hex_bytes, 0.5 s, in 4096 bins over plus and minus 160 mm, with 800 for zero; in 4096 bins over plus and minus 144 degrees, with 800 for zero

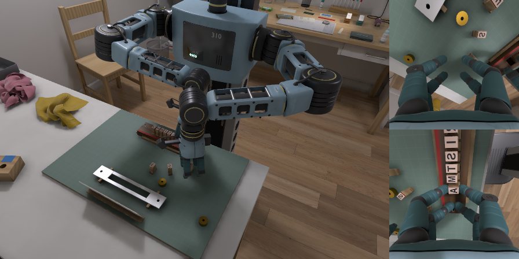R -4 603 628, -10 99 -3, 47 7 88, 14, tips 19 -16 131, 19 14 131, -19 7 129, -19 -7 129. L 9 571 475, 0 100 0, -19 0 98, 25, tips 19 21 131, 19 -20 131, -19 -20 131, -19 20 131. Base. Camera 659, 2 66 75, 100 -4 0

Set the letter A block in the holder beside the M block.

7FE7E981F7D97E6800DB08007A480E80086481F8008138078007E47FF800800800800800800C77800800800800800800800800800800800800800800800
